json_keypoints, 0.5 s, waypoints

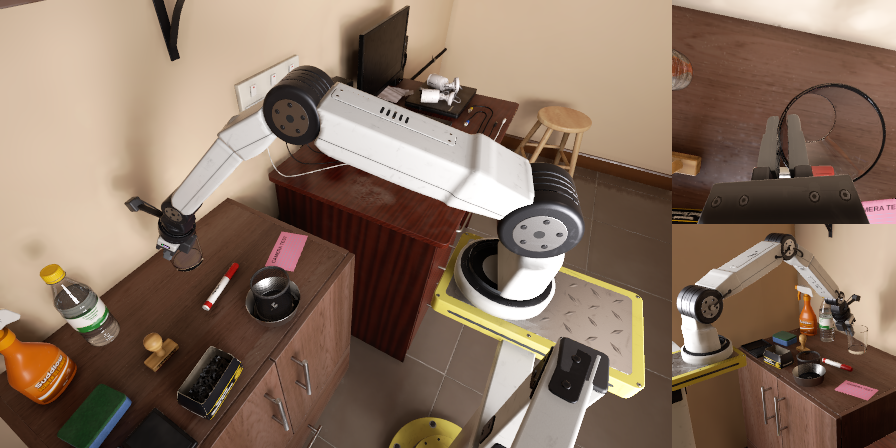R 746 143 104, 47 10 -88, 30 -95 5, 7. Camera 152 409 701, 37 -62 -69, -86 -51 0
{"arm": {"points": [689.0, 131.0, 209.1, 741.6, 155.9, 103.2, 749.8, 129.9, 104.7]}}

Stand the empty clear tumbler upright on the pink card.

{"arm": {"points": [587.9, 27.6, 231.4, 644.5, 41.0, 126.0, 647.5, 21.2, 127.0]}}
